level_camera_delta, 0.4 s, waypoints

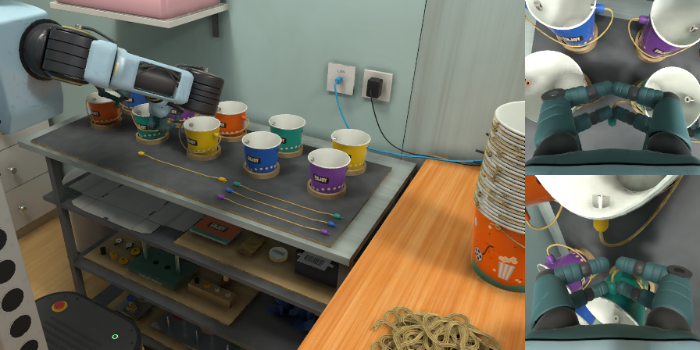R -271 636 1429, 15 86 49, -48 50 -73, 6, tips 19 -11 109, 19 11 109, -19 13 109, -19 -13 109. L -431 587 1511, 29 84 46, 90 -8 -43, 0, tips 19 5 109, 19 -6 111, -19 -7 110, -19 7 110. Base. Camera 707, 0 50 87, 100 -1 0

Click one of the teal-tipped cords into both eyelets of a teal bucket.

R500500500500500500494t500503499i500496499m500497499r500503499 L489509489476420460500t500497498i500508495m500506496r500494496 B500500500
